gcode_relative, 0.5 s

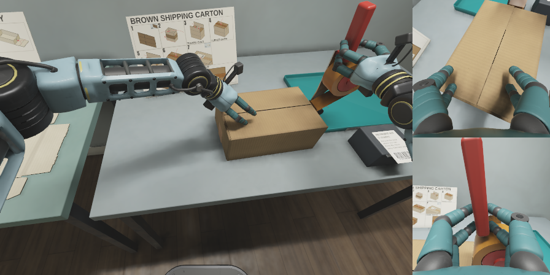R 607 -365 299, 99 15 -1, 15 -99 7, 15, tips 17 -16 131, 19 15 131, -19 18 131, -19 -13 130. L 571 -98 142, 35 -57 -74, -85 -52 -1, 94, tips 19 55 131, 19 -55 131, -19 -55 131, -19 55 131. Base. Head 0 52. Camera 127 -3 549, 62 0 -79, 0 -100 0

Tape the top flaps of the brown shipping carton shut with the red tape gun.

T1 G91 G1 X-13.8 Y87.0 Z-14.1 A-22.2 B-3.6 C1.0 S0.2
T2 G91 G1 X-0.1 Y-0.2 Z-0.3
